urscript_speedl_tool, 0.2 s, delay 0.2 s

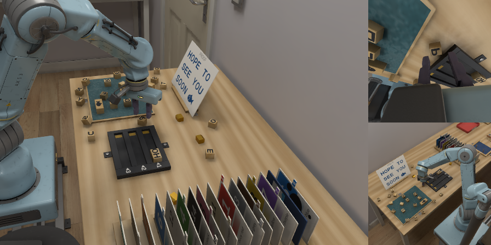R -119 592 890, 0 100 -1, 91 -1 -41, 34. Camera 632, 3 58 82, 100 -5 0

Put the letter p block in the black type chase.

speedl(in_tool([0.003, -0.002, 0.000, 0.00, 0.00, 0.00]), a=5)
rq_move(134)
